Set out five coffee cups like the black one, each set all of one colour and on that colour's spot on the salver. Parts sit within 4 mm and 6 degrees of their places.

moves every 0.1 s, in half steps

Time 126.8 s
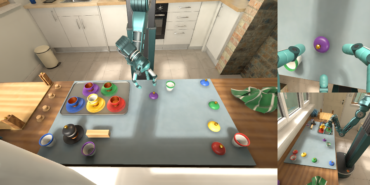C549 R508627379528594481423533554080t500452652i542524652m458524652e491630438

R609508523504470508500
R609508523504470506500
R607508525504470506500
R603510523502470506500
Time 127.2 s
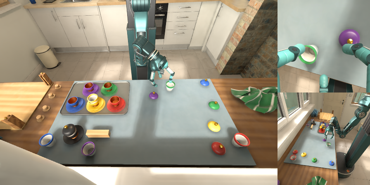C549 R528628384525596489412528539080t500452652i542524652m458524652e500630437

R595512521500472504500
R574514516500478502500
R552514513500486500500
R526510505500492500500
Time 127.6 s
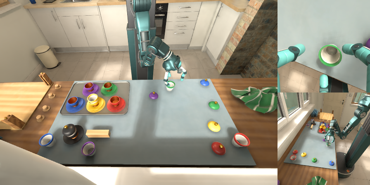C549 R545631388523597494406524523080t500452652i542524652m458524652e507630437

R508504502
hold
hold
hold
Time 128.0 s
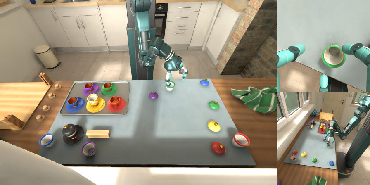C549 R548632389523597494405524521080t500452652i542524652m458524652e507630438

R500510500
R500520500
R500530500
R500534498
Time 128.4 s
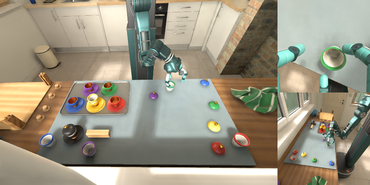C549 R548635388523597494405524521080t500452652i542524652m458524652e507631440

R500532500
R498524500t500502500i498499500m502499500
R500514500t500504500i496497500m504497500
R500508500t500502500i498499500m502499500
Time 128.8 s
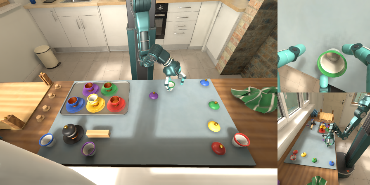C549 R547640388523597495405524521078t500452652i541524652m459524652e506632444

Rt500504500i496497500m504497500
Rt500499500i501501500m499500500
Rt500502500i498499500m502499500
Rt500502500i498499500m502499500
Rt500506499i493496499m507496499
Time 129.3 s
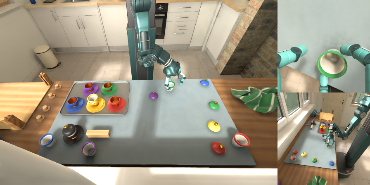C549 R548641388523597494405524521070t500457652i537522652m463522652e506632444

Rt500503500i498499500m502499500
Rt500504500i496497500m504497500
Rt500500501i501500501m499500501
Rt500502500
R500502500i498499500m502499500
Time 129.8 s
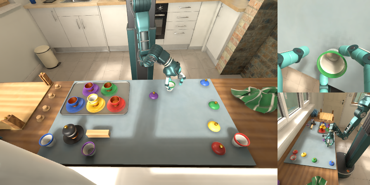C549 R548641388523597494405524521065t500460653i536521653m464521653e506632444

Rt500505499i493496498m507496498
R500504500t500509498i488493497m512493497
Rt500509498i487492496m513492496
R500502500
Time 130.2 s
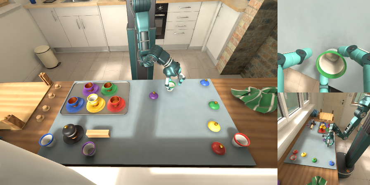C549 R548642388523597494405524521056t500468651i533519652m467519652e505632445

Rt500495502i499499501m501499501
hold
Ri498499501m502499501
R500498500
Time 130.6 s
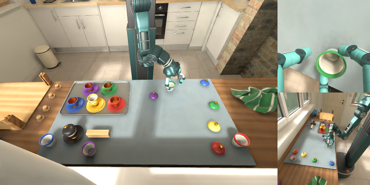C549 R547642388523597494405524521060t500464653i534520653m466520653e505632445

R498480498i496498499m503498499
R492460496500502500500m504498499
R474444485500510500500
R451442473500518500500i496498499
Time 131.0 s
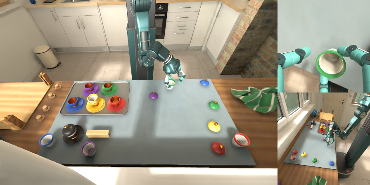C549 R545635387523597494406524524060t500463653i533519653m466519653e506631440

R427450464500526500500i495497499m505497499
R411464460500530500500
R403478461502532500500
R399486465500532500500m506497499
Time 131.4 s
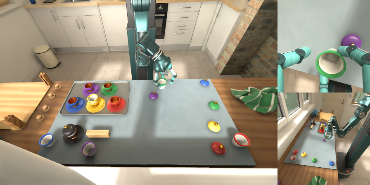C549 R528627379522597490413525542059t500463653i533519653m466519653e500628432

R397490471500534502500i494497498m506497498
R397492477500534502500
R395494483500534502500m506496498
R394494489500532500500
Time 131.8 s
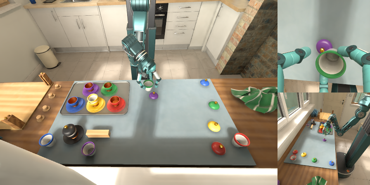C549 R510625374520597485423524560059t500463653i533519653m467519653e492627431

R392494495500532500500i494496499m507496498
R392494501500534502500
R394494509500534502500
R396492517500532502500i493496498m507496498
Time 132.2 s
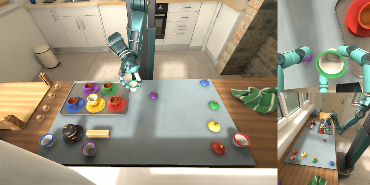C549 R488624373516597481440524576059t500463653i533519653m467519652e483626432

R397492523500532502500i492496498
R397494529500532502500m507496498
R399496535500532502500i492495498
R401496539500532500500m508496498
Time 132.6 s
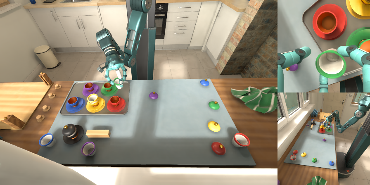C549 R463623378510597478461525589059t500463653i533519653m467519652e475625436

R407500543500530500500i491495498
R417506542502528502500
R439514534502522502500
R459518523500516502500i491495498
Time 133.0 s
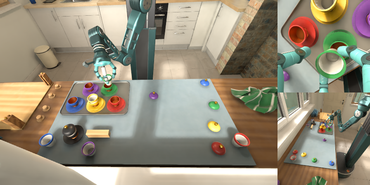C549 R446624386506597477479524595058t500463653i533519653m467519652e469625441

R480512513
Ri490494498m509495499
hold
Ri490494497m509495498
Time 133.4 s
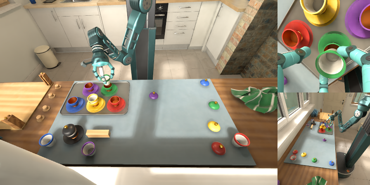C549 R443625388504597476482524595058t500463653i532519653m467519653e470626443

hold
R500502500m510494497
R502514498
R502526498
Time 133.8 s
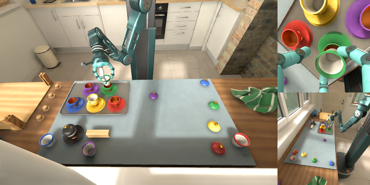C549 R444626388504597476482524595058t500463653i532519653m467519653e470626443

R502534500
R500538500m511494497
R500534500
R500528500
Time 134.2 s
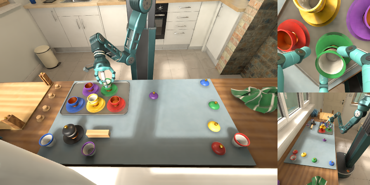C549 R444634387504597476482524595058t500463653i532519653m467519653e475629447

R500518500i490494497m511494496
R500510500t500497500i492495497m509495497
Rt500492500i498499498m504498497
Rt500491500i500500498m501499498
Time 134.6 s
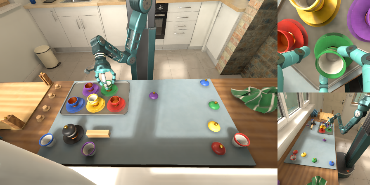C549 R444636387504597476482524595059t500462653i533519652m467519652e476630448

Ri501501498m500500498
Ri501501499m499501499
Ri502501500m498501500
Ri502501501m497502501
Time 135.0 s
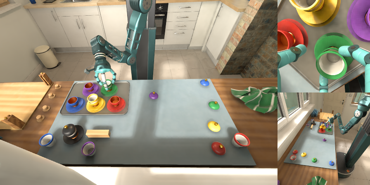C549 R444636387504597476482524595067t500454653i535520651m466520651e476630448

Ri503502501m496502501
Ri504502501m496503501
hold
hold
hold
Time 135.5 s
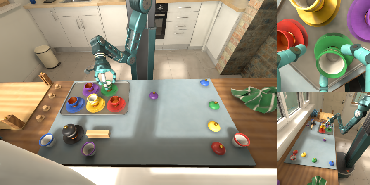C549 R444636387504597476482524595074t500454653i539523652m461522652e476630448

R500482500
R500464498
R500456482
R497462460498500500500t500499500m499501501
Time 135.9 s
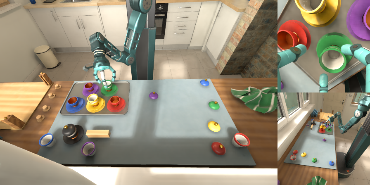C549 R444632387504597476482524595074t500454653i539523652m461523652e473628445

R494474430496500500500
R492484410492502500500i501501500m498501500
R489492398490506500500t500499500
R489496394488512502500t500499500i502501501
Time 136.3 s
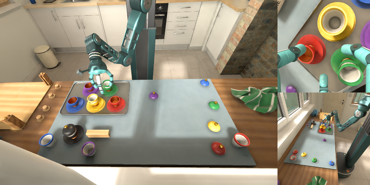C549 R442626369504596472484528594077t500453653i540523652m459523652e469623435

R489500392486514502500i501501500
R491502392486516502500t500499500i502501500m499501500
R489504392484520500500t500499500
R489504392484522502500
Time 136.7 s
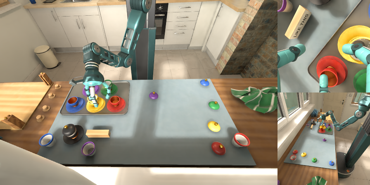C549 R440626347500593463494537593079t500452653i542524652m458524652e470619427

R489506394484522502500
R491504394484520500500
R489504392484520500500
R489504392484522502500
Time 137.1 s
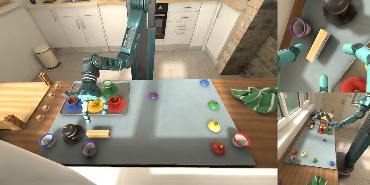C549 R439627328495590456506544589080t500452653i542524652m458524652e472614417

R489506392486522502500
R489506392486518500500
R489508398488516500500
R491510406490512500500
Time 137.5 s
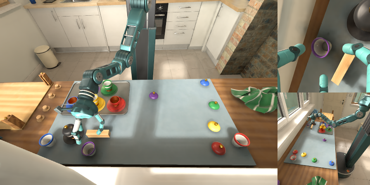C549 R436628303488585449518553583080t500452653i542524652m458524652e473603406

R492512426492508500500
R493512448494506502500
R495510474
hold
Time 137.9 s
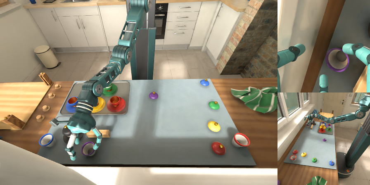C549 R435630291485583446522556580080t500452653i542524652m458524652e472592397

hold
hold
hold
R500510500
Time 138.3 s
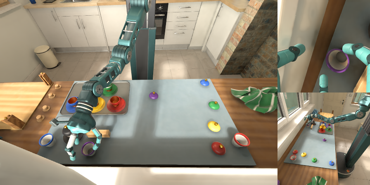C549 R435631291485583446522556580080t500452653i542524652m458524652e472592397

R500520502
R500530502
R500534502
R500532500
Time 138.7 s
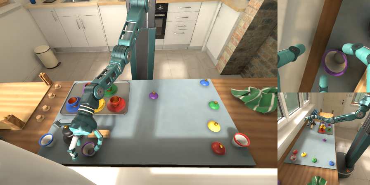C549 R435635291485583446522556580080t500452653i542524652m458524652e472592397

R500524500t500502500i498499500m502499500
R500514500t500504500i496498500m504498500
R500508500t500502500i498499500m502499500
Rt500503500i496498500m504498500
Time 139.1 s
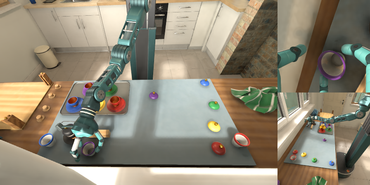C549 R435640291485583446522556580075t500455653i540523652m461523652e472591397

Rt500499500i500500501m499500500
Ri501500500
Rt500504500i497498500m503498500
Rt500505499i495497499m505497499
Rt500502500i498499500m502499500
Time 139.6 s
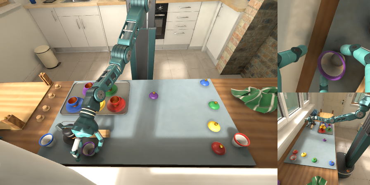C549 R435640291485583446522556580069t500457653i537522652m463521652e472591397

Rt500502500i498499500m502499500
Rt500505499i494497499m506497499
R500502500t500509498i489494498m511494498
R500504500t500511498i487492497m513493497
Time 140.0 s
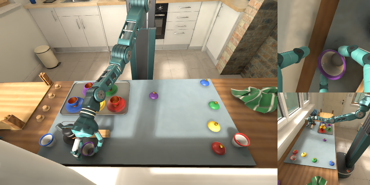C549 R435640291485583446522556580060t500463651i534519652m466520652e472591397

hold
R500502500i489494497
Rt500494502i499499501m502499501
hold
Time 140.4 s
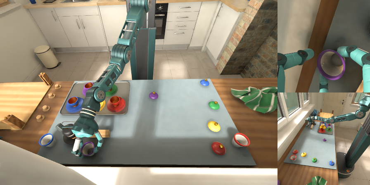C549 R435640291485583446522556580055t500469651i533519652m466519652e472590397

Rt500494502
Rm503498500
R500490500i497498500m504498500
R500466500i497498499
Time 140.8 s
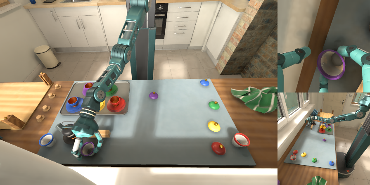C549 R435640291485583446522556580060t500463653i534519653m466520653e472591397

R496436502i496498499m504497500
R488410508500502500500m505497499
R475400519500506500500i496497499
R457402529500508498500
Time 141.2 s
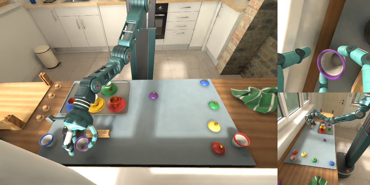C549 R433624293484583446523556580060t500463653i534519653m467519653e471593398

R439418542500510498500i495497498m505497498
R424438556500512500500
R420464570500512500500i494497498m506497498
R420484578500514500500
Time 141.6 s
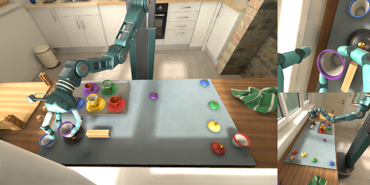C549 R420611302481583447529556578059t500463653i533519653m467519653e465594402

R422496586500514500500
R428500592502514500500i494496499m506496498
R439502598502514500500
R451502603500514500500i493496499
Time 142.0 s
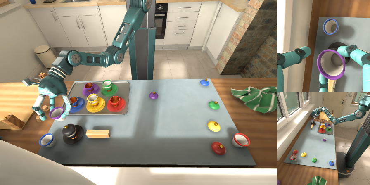C549 R404610320476583450536556575059t500463653i533519653m467519653e459601412

R463504609500512500500m507496498
R473502613500510500500
R487502614502510500500i492495498
R501502614502510500500
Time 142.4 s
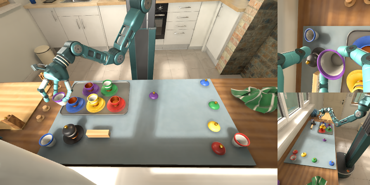C549 R397610342472583452542556571059t500463653i533519653m467519652e458611424

R513502614500510500500
R523504613500510500500i491495498
R533508611502508500500
R541512607502506500500m508496499
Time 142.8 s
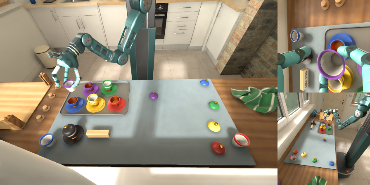C549 R400611369467582454547557567059t500463653i533519653m467519652e463621437

R545524601502506498500
R544540589502506498500i491495497
R538550567502506498500i491495497m509495498
R523552539i490495497
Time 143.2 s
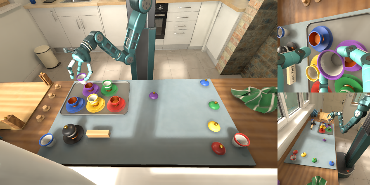C549 R409618387466583456551556566059t500463653i532519652m467519653e474629449

R510540518
R504520506500500500500
R500504500m510494497
hold
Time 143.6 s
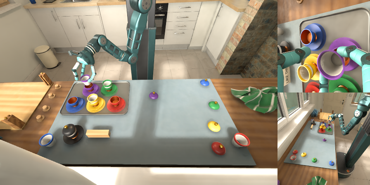C549 R410623390466583456551556565059t500463653i532519652m467519653e479631453

hold
hold
R502514500m511494497
R502530500
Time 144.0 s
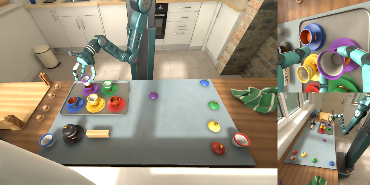C549 R410625390466583456551556566058t500463653i532519652m467519653e479632453

R502540500
R500540500
R500536500i490494497m511493496
R500530500
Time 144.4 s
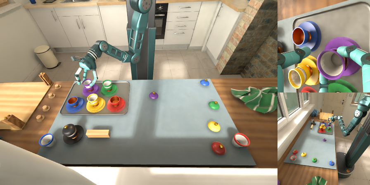C549 R410633390466583456551556565058t500463653i533519652m467519653e484633456

R500520500m512493496
Rt500497500i492495498m509495497
R500502500t500492500i497499499m503498498
R500500500t500491500i499500499m501499498
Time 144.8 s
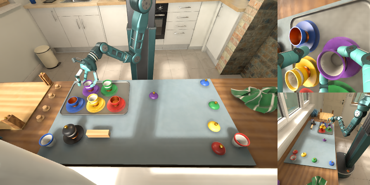C549 R410635390466583456551556566061t500460653i533519652m467519652e485633457

Ri500500499m500500499
Ri501501499m499501499
Ri502501499m498501500
Ri503502500m497501500
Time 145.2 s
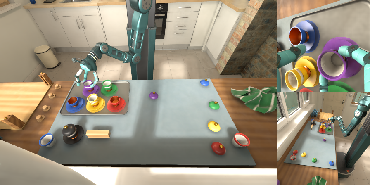C549 R410635390466583456551556565068t500454653i535520651m465520651e485633457

Ri504502501m497502501
Ri504502501m496502501
Rm496502501
hold
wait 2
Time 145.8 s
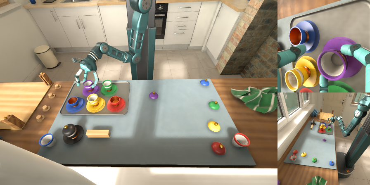C549 R410635390466583456551556565075t500454653i539523652m460523652e485633457

R502478500
R504456498
R522446489500494500500
R543450477502488500500t500503500i498499500m502499500
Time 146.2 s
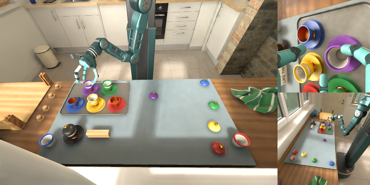C549 R412628389466583455550556566075t500454653i539523652m460523652e482632454

R569464464504480498500i496498500m504498500
R589478456504474498500i498499500m502499500
R601490451504470498500
R603498451504468498500t500506499i495497499m505497499
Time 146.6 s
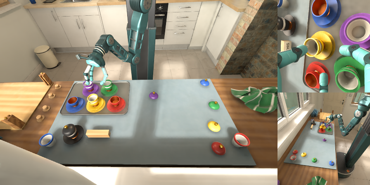C549 R432623379476584452536553576069t500457653i537521652m463522652e483632451

R603504453504466498500t500503500i498499500m502499500
R605506455504466496500t500505500i496498500m504498500
R605506457506466496500t500505501i496498501m503498501
R605506459506466498500t500505500
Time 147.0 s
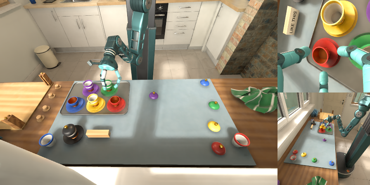C549 R454624371489587452518550585058t500463653i532519652m467519652e488633449

R605506461506466500500t500505500i496498500m504498500
R607506461506466498500t500506500i495497500m504497500
R607506463506464498500t500505500i495497500m505497500
R607506465506464498500t500506500i495497500
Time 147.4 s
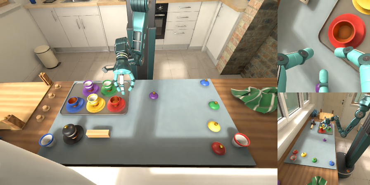C549 R476625363501589454496546589047t500470653i527516653m472516653e491632446

R609506467506464500500i495497500m504497500
R609506469506466500500t500504500i495497500m505497500
R609506473506466500500t500503500
R611504475506466500500t500502499i498499499m502499499
